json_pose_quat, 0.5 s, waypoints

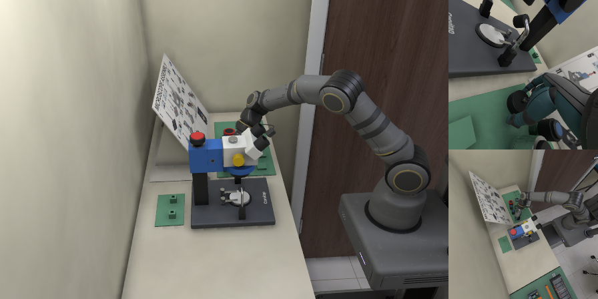R 484 -243 839, 0 0 -100, 87 50 0, 36, tips 13 6 104, 12 72 105, 5 37 62. Base. Camera 559 763 1597, -4 -82 -57, -100 6 -2
{"arm": {"position": [0.484, -0.243, 0.839], "rotation": [0.001, 0.502, 0.865, -0.001], "gripper": 0.036, "thumb": [0.013, 0.006, 0.104], "index": [0.012, 0.072, 0.105], "middle": [0.005, 0.037, 0.062]}, "base": [0.000, 0.000, 0.000]}

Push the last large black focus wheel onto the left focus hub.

{"arm": {"rotation": [-0.001, 0.501, 0.866, 0.004], "gripper": 0.010, "thumb": [0.014, 0.027, 0.103], "index": [0.014, 0.051, 0.103], "middle": [0.005, 0.037, 0.059]}}
